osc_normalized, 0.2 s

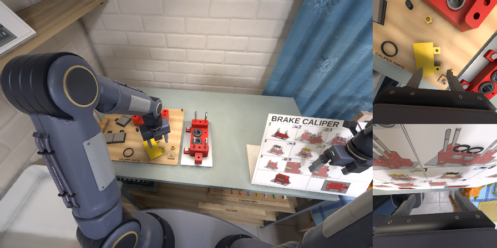R 382 -420 962, 0 0 -100, 12 -99 0, 100. L 415 217 890, 1 -1 -100, 57 -82 1, 60. Base. Head 12 50. Camera 48 15 1501, 62 13 -77, 20 -98 0

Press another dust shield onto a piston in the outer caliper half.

[0.000, 0.002, 0.001, 0.000, 0.000, 0.000, -0.82, -0.099, 0.290, -0.011, 0.009, 0.001, 0.125, -0.08, 0.000, 0.000, 0.000, 0.000, 0.000]
